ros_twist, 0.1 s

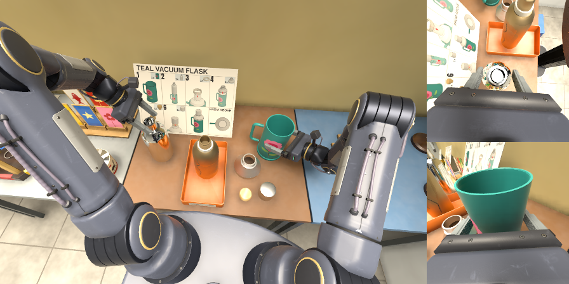R 539 -125 105, 45 85 -27, 88 -47 0, 103. L 415 325 234, 7 -53 -84, -99 -13 0, 65. Base. Head 13 58. Camera 41 16 798, 52 12 -85, 22 -97 0

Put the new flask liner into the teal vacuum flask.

right_twist: {linear: {x: 0.000, y: 0.000, z: 0.000}, angular: {x: 0.00, y: 0.00, z: 0.00}}
right_gripper: {position: 0.093}
left_twist: {linear: {x: -0.001, y: 0.001, z: -0.051}, angular: {x: 0.00, y: 0.00, z: 0.00}}
left_gripper: {position: 0.065}
cmd_vel: {linear: {x: 0.000, y: 0.000}, angular: {z: 0.00}}
head: {pan: 0.00, tilt: 0.00}
